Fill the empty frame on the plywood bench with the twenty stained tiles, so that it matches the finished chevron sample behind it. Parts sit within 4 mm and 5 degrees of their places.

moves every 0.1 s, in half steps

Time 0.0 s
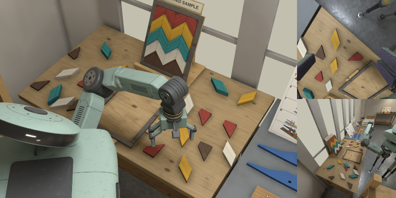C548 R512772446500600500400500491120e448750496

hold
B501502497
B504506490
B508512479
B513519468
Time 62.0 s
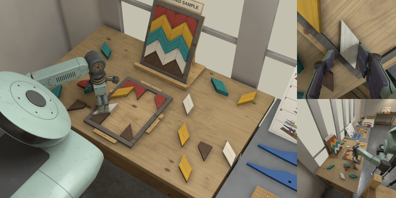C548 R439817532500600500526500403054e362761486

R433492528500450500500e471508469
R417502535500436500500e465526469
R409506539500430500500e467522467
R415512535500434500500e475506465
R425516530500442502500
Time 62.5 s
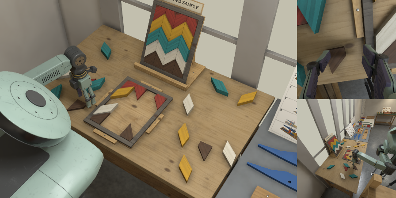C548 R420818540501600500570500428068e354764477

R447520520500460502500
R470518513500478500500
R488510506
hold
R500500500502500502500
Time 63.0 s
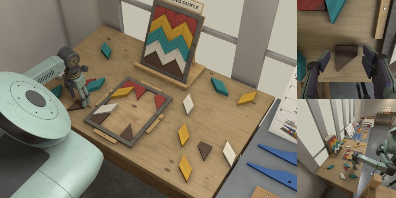C548 R412821543500600500583500444068e352765475

hold
hold
R500510500
R500518500
R502524498
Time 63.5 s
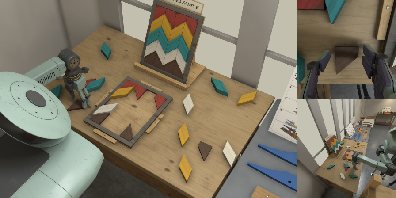C548 R412823543500600500583500444068e352765475

R502520500
R500514500
R498508500
hold
hold
R502500500500500500482
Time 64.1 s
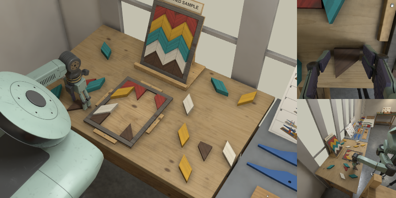C548 R412826543500600500583500444068e352767475

hold
R500500500
hold
hold
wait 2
R500500500500500500495
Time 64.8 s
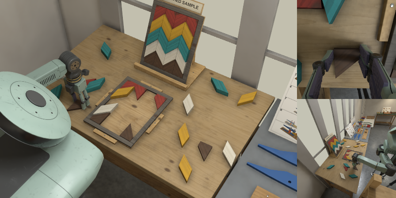C548 R412826543500600500583500444054e352767475

hold
hold
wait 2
R502486498500504500500
R506470494500512500500
R515450484500530500500
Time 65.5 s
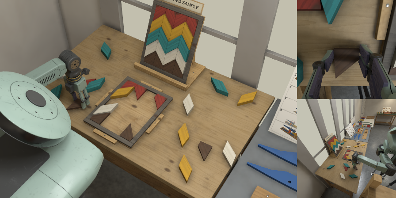C548 R412824542500600501582500442054e352766475

R525440477498550500500
R535450467498572500500
R543468459498590500500
R548486454500598500500
R550496452500602500500
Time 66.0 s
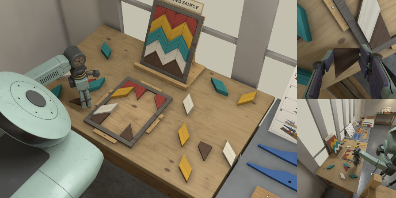C548 R420813534500600500536500407054e353766476

R550500452498604500500
R550500454498604500500e509510520
R550500454498604500500e511496516
R550500452500602500500e513502520
R550500452500602498500e513504520
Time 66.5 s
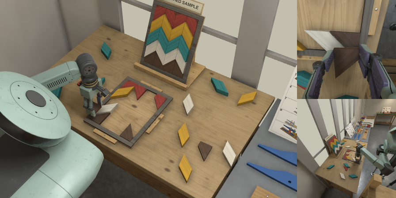C548 R434813521499600501440500420054e355769481

R550502452498604500500e517496523
R548500454498602500500e521506531
R550500454498602500500e523500531
R550504454500602500500e525496529
R548510454500600500500e531508537
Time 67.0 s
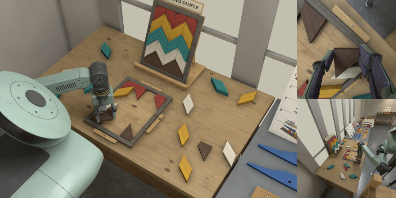C548 R447813509499600500400499500054e361768488

R541520457498590498500e529530541
R535526465498578500500
R525528477500552500500
R517524485500532500500
R506514494500514498500
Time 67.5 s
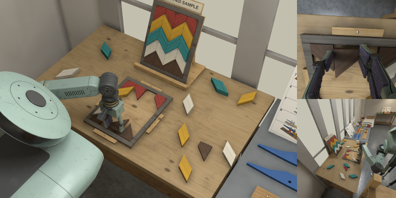C548 R455819501500600500416499554054e366775497

hold
R500500500500500500500
hold
hold
R500502502
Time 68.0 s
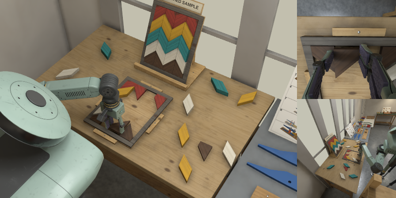C548 R455820500500600500418500557054e366776497

R500504502
R500508502
R500512500
R500512500
R500510498
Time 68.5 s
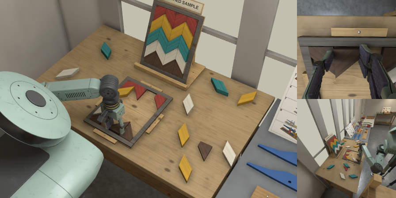C548 R455822501500600500418500557054e366777497

R500506496
R500502496
hold
hold
R502500498500500500510
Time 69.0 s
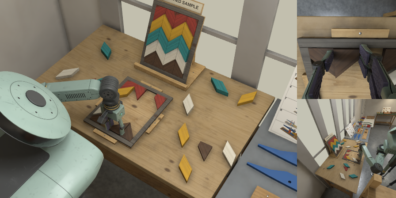C548 R455823500500600500418500557054e366777497

R502500498500500500508
R500500500
hold
hold
hold
R506488498500500500507
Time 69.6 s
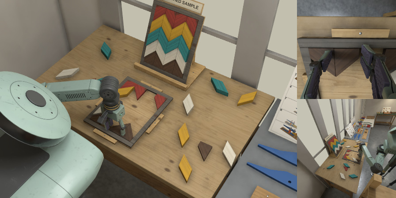C548 R455823500500600500418500557062e366777497

R516474497
R542464491
R569464484
R599474477500498500500
R621486474e620446554
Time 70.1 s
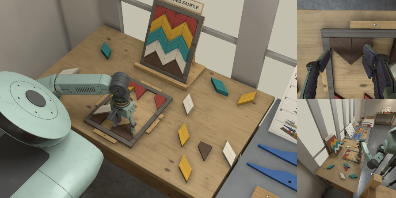C548 R469815497500600500418500557069e380769505

R631498472500498500500
R635500470
R637500470500498498500
R635500470500496498500e647506531
R639502470e649520523
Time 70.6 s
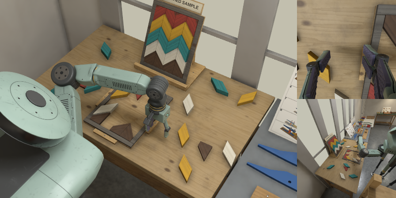C548 R500814490499600500417499555069e417760515

R639504470500498498500e646510505
R639506470500496498500
R635508470
R619518474
R603526479
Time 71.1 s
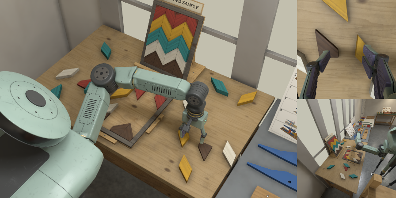C548 R537816481499600500415499553069e453762512

R568530486500498496500
R540526493
R518516499
R506506500
R500502502502500500500
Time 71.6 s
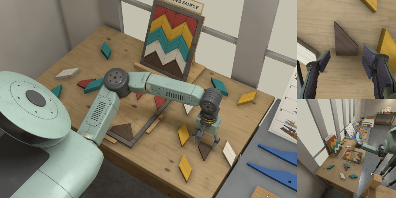C548 R548821479500600499415500552069e463765510

hold
R500500500500500500500
R500502500
R500508500
R500518502
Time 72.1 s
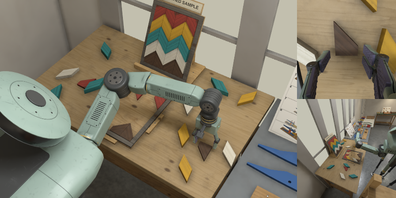C548 R548821479500600500415500552069e463766510

R500522502
R500522500
R500514498
R500508498
hold
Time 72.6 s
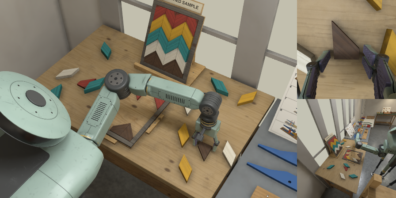C548 R548826479500600500415500552069e463768510

hold
R500500502500500500482
hold
hold
hold
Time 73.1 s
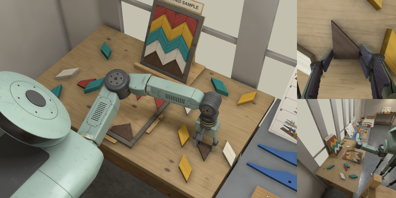C548 R548826480500600500415500552060e463768510

hold
R502500498500500500494
hold
R500500500
hold
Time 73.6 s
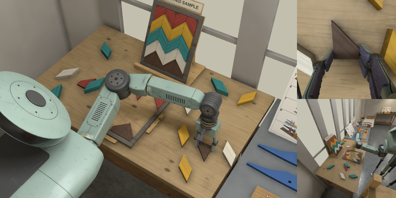C548 R548826479500600500415500552054e463768510

hold
hold
R494486502500496500500
R486470504500488500500
R466448509500470500500
R442440514500450500500
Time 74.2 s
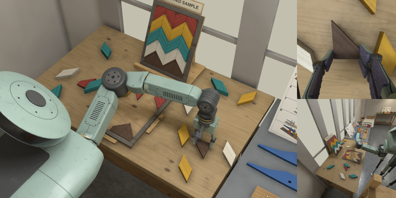C548 R545821480500600500410500543054e459764511

R415448523500428500500e417482521
R397464529500414502500e399488523
R385482532498404502500e387498522
R383494532498400502500e381502516
R383500532498400502500e378496506
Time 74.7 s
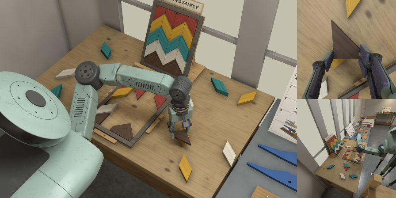C548 R519812487501600500405501469054e433761516

R381502534498398502500e372492494
R379500532500398502500e374508490
R383500532500400502500e377508480
R381500534498398502500
R383500532498400502500
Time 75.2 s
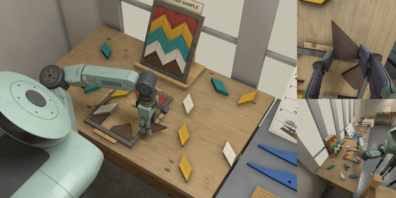C548 R488812496501600500466501406054e399760511

R383502530498400502500e376490438
R381502532498398502500e382514438
R379504532500398502500e386520430
R383508532500402502500e397506417
R397514529500412502500e415496415
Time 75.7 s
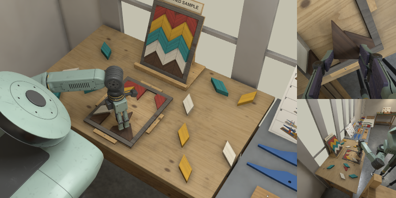C548 R458813504501600500551500414054e368762493

R413522525500424502500
R439524518500448502500
R464522511500470502500
R484512503500488500500
R496504500500496500500
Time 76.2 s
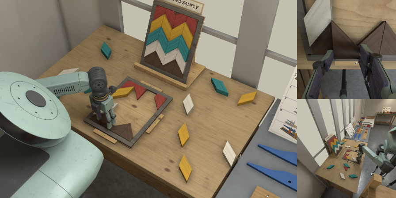C548 R444818508500600500582500442054e358762481

R500500500
hold
hold
R500502500
R500504500
R500508500
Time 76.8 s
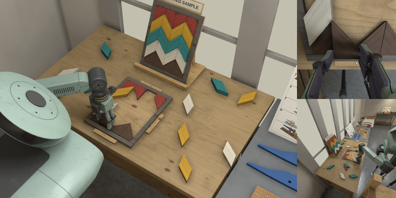C548 R444819508500600500582500443054e358762481

R500510500
R500512500
R500512500
R500512500
R500512500
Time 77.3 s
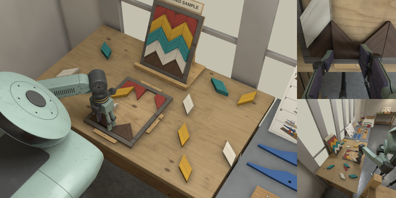C548 R444821508500600500582500443054e357763482

R500510500
R498506500
R496502498
hold
hold
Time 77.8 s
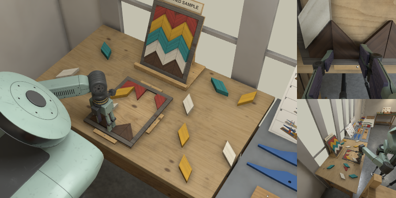C548 R444823508500600500582500442054e357764481

hold
R498500500500500500510
R498500500500500500508
hold
hold
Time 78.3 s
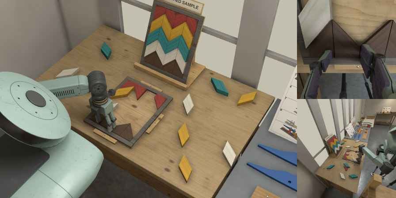C548 R443823508500600500582500442062e357764481

hold
hold
R506488498500498500494
R516474495500496500500
R540462489500492500500e531474525
R565460482500488500500e550488554
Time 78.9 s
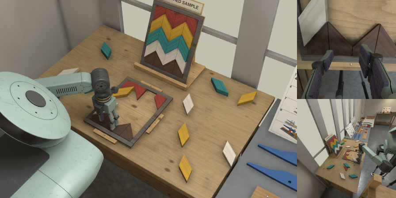C548 R449817506500600500584500446056e360761483

R593472475500480500500e575492578
R613488468498476500500e597496591
R623498464500474500500e615502594
R627500462500474500500e627504586
R629500460500472498500e638508577
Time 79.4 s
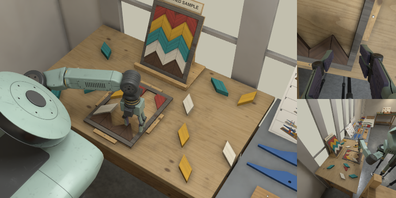C548 R475814499499600500593501463056e386760505

R629500460500472498500e638502559
R629500462500474498500e642510549
R631500462500474498500e645502531
R627502462500474498500e638502516
R629500462500472498500e640512509
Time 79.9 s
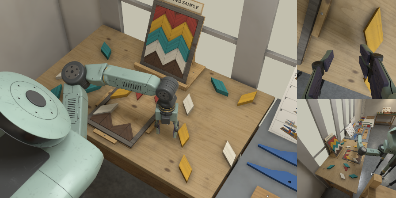C548 R512814487499600500599501489056e423760516

R631500462500472498500e638510496
R627502464500472498500e629498480
R629502464502472498500e625492468
R627500464500474498500
R631504464500474498500
